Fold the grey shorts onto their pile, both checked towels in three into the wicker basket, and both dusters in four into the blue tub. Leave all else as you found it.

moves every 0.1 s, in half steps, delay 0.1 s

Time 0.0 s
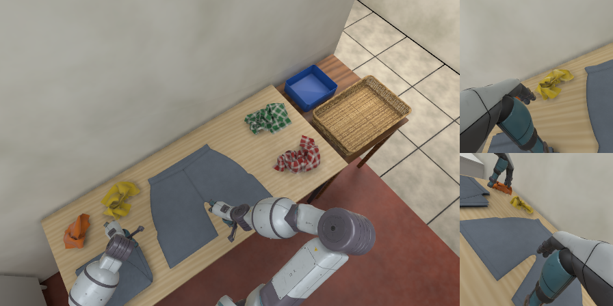C564 R476841328500600501420500560119t521486652i530630654m506630655e569702285 L361839305501600500580499440119t522514652i530370654m506370654e332805187

hold
B500499497
B502496489
B504493478
B505489466
B506485456
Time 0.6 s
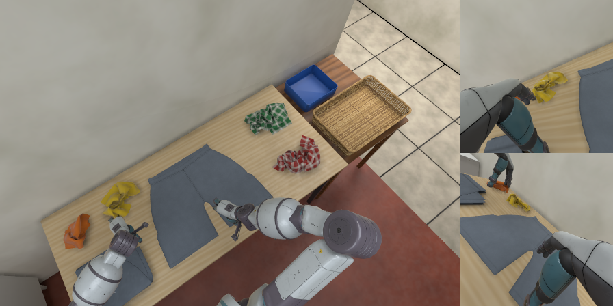C564 R483841330500600501423500564119t521486652i530630654m506630655e573702284 L368839312501600500577499437119t522514652i530370654m506370654e333805193

B508482447
B509479439
B510477431
B510475426
B510473422
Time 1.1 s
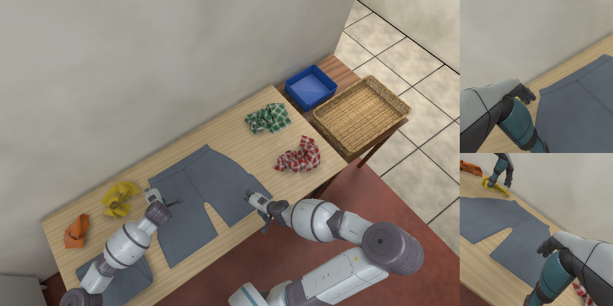C564 R522841338500600501439500579119t521486652i530630654m506630655e598703274 L405839346501600500562499421119t522514652i530370654m506370654e344805234

B511472420
B511473419
B511473420
B510474423
B510475427
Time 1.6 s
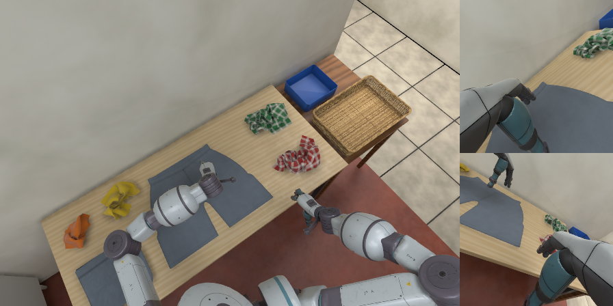C564 R575841335500600501464499593119t521486652i530630654m506630655e629703252 L466839377500600499536499407119t522514652i530370654m506370654e375805288

B509477433
B509480440
B507483448
B506486457
B505489468
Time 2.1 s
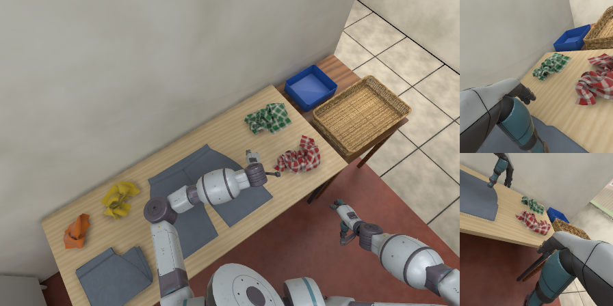C564 R614841322500600501486499599119t521486652i530630654m506630655e649703228 L517839387500600499514499401119t522514652i530370654m506370654e410805323

B504493479
B502497490
hold
hold
hold
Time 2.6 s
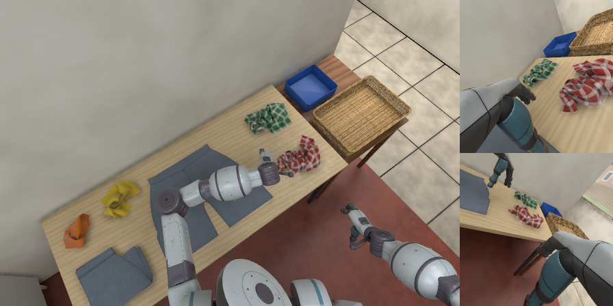C564 R623841318500600500491500600119t521486652i530630654m506630655e653703220 L529839388500600499509499400119t522514652i530370654m506370654e422805331

hold
hold
hold
hold
hold
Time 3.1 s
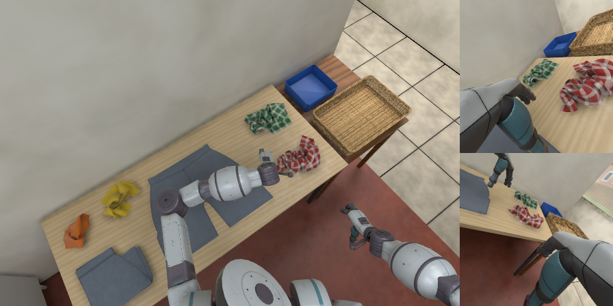C564 R623841318500600500491500600119t521486652i530630654m506630655e653702220 L529839388500600499509499400119t522514652i530370654m506370654e422805331

hold
Re505508493
Re510514486
Re512516486
Re512516486
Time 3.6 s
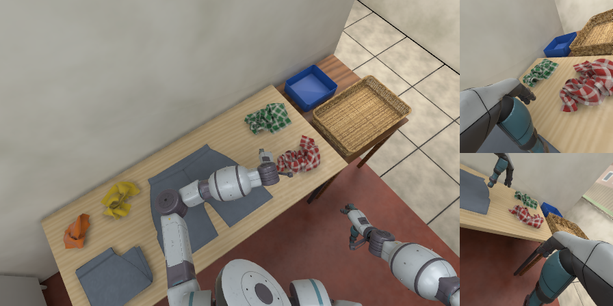C564 R623841318500600500491500600119t521486652i530630654m506630655e654704219 L529839388500600499509499400119t522514652i530370654m506370654e422805331

Re514518484
Re514520484
Re514520484
Re513522482
Re513522482
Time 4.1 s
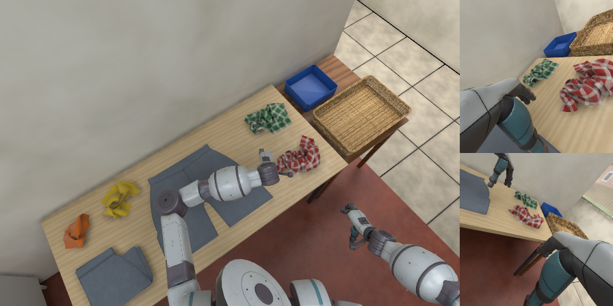C564 R623841318500600500491500600119t521486652i530630654m506630655e657709215 L529839388500600499509499400119t522514652i530370654m506370654e422805331

Re515524481
Re515528481
Re517530479
Re517532479
Re517534479
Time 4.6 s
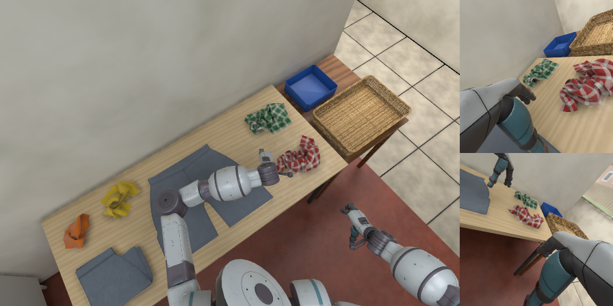C564 R623841318500600500491500600119t521486652i530630654m506630655e661716210 L529839388500600499509499400119t522514652i530370654m506370654e422805331

Re517536477
Re517536477
Re517538479
Re517540477
Re517542477
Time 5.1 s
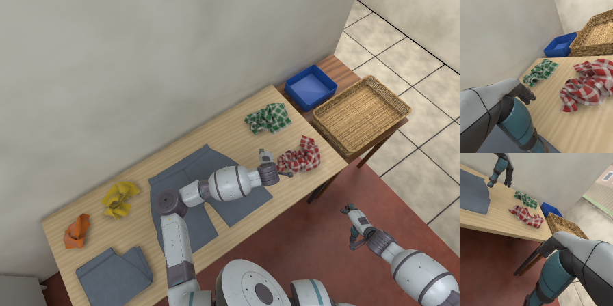C564 R623841318500600500491500600119t521486652i530630654m506630655e666725204 L529839388500600499509499400119t522514652i530370654m506370654e422805331

Re515544479
Re515544479
R500500500e513544482
R495498507500498500500t500503501i500497501m500496500e510526498 L496500501t500497501i500503501m500504500
R487498518500494500500t500507501i500493501m500493500e510510523 L488500502500502500500t500493501i500507501m500507500
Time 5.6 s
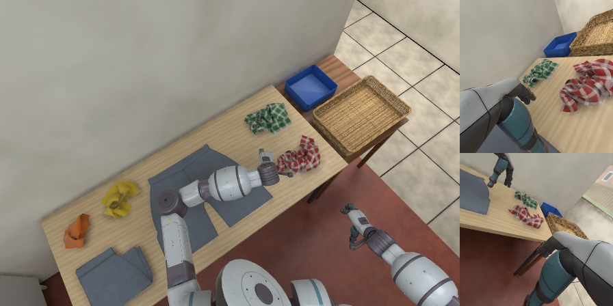C564 R622841318500600500491500600119t521486652i530630654m506630655e670737198 L529839388500600499509499400119t522514652i530370654m506370654e422805331

R476496530500492500500t500510501i500490501m500490500 L479500505500504500500t500490501i500510501m500510500
R470496539500488500500t500510500i500490500m500490500 L473502508500506500500t500490500i500510500m500510500
R464494546500486500500t500510500i500491500m500489500 L469502509500506500500t500490500i500509500m500511500
R459494551500484500500t500510500i500490500m500489500 L465500507500506500500t499490500i500510500m500511500
R450494556500482500500t500511500i500490500m500489500 L459500508500508500500t499489500i500510500m500511500
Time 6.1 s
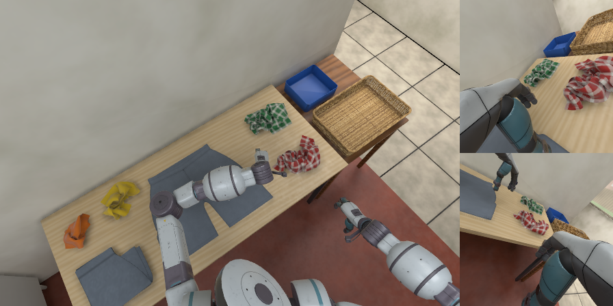C564 R615840328500600500481500598092t522502653i530614655m506614654e674742208 L523839389500600500505500400092t522498653i530386655m506386654e416805329

R443494561500478500500t500511500i500490500m500490500 L453500509500510500500t500489500i500510500m500511500
R435492566502476500500t500511500i500490500m500490500 L449500512500510500500t500489500i500510500m500510500e450494479
R429492567502476500500t500510500i500490500m500489500 L447500512500510498500t500490500i500511500m500510500e450494477
R427492564500476500500t500509500i500495500m500495500 L445500510500510498500t500491500i500505500m500505500e447496474
R428492559500474500500t500502500i500495500m500495500 L443500509500510500500t500498500i500504500m500505500
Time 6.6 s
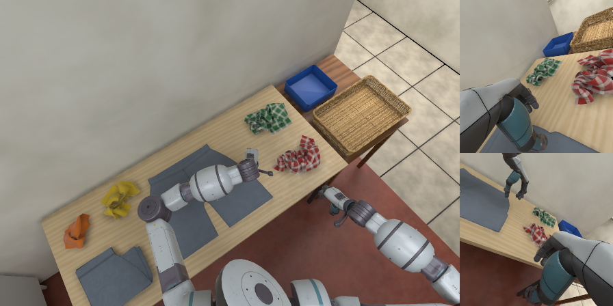C564 R599838345500600500462500592059t521518653i530597655m506597655e680760230 L510839392500600500496500400059t521482653i530403655m506403654e404805324

R427494554500474500500t500502500i500496500m500496500 L443500509500512500500t500498500i500504500m500504500
R429494549502474500500t500499500i500498500m500499500 L443502509500512500500t500501500i500502500m500501500
R430494545502474500500t500510499i500493499m500497499 L443502509500510500500t501490499i500508499m500503499
R431496541500474500500t500501500i500499500m500499500e473584587 L445502508500510500500t500499500i500501500m500501500
R434498534500474500500t500503500i500498500m500498500 L444502506498512498500t500496500i500502500m500502500
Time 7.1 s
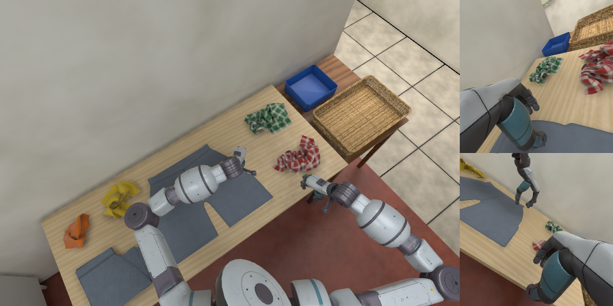C564 R580837358500600500441500580047t522525653i530591655m506593654e679789256 L495839395500600500486500401047t522475653i530410654m506407654e391805316

R438498530500474500500t500498500i500503500m500501500 L444502506498512498500t500502500i500497500m500500501e457492468
R437500524500476500500t500499500 L444500504500510500500e457490468
R436500518500478500500m500501500 L444500504502510500500t500502500m500499500
R431500511502478500500 L444502504500510500500
R424500506502478500500 L444502504500510500500
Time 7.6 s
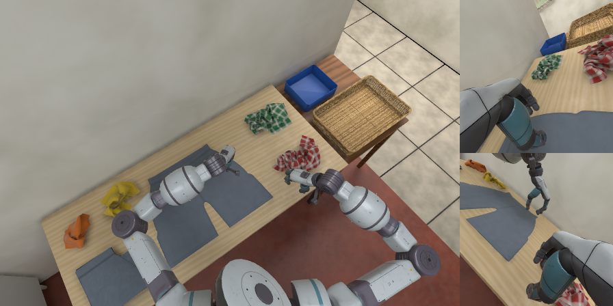C564 R563836365500600500424500565050t521524653i530593655m506593654e669805276 L480840396500600500476500403049t521477653i530407655m506407655e380804308

R419500502500478500500 L446500502500512500500
R415502499500478500500 L446502502500512500500
R410502493500478500500 L446502502500510500500e467492467
R407502488500478500500 L445504500500510498500e469488468
R405502484500478500500 L445502500500512498500e469492466
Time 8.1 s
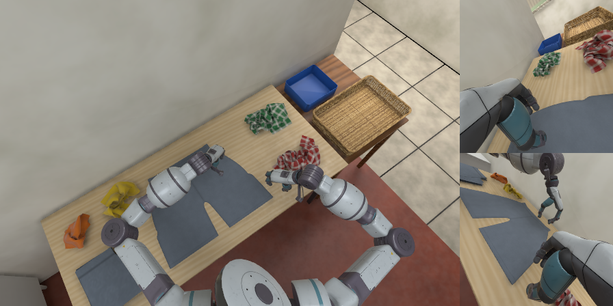C564 R540837365500600500412500548050t521523653i530593655m506593654e656816294 L466840397500600500466500406050t521477653i530407655m506407654e371803300

R402502479500478500500 L445502498500512500500
R399502477500478502500e432520561 L445502498500510500500
R401502473500478502500 L447502498500510500500
R402504468500478500500 L449502498500512500500
R404504466500478500500 L447502498500510500500
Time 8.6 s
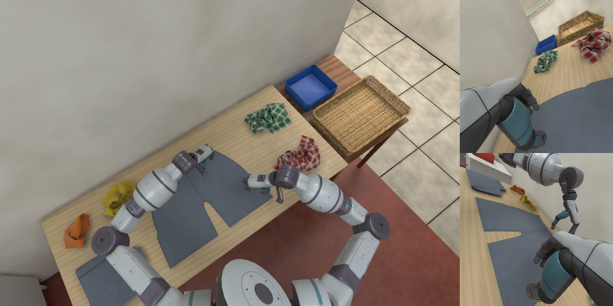C564 R514837359500600500404500529050t521523653i530593655m506593654e638822311 L451841397500600500456500410050t521477653i530407655m506407654e363802291

R404504464500478500500 L447504496500510500500
R407502462500478500500 L446504494500510500500
R411502457500478502500 L448504494500510500500
R416504454500478502500 L447504496500510500500e482492472
R422504453500478500500 L448506494500510500500e482492472
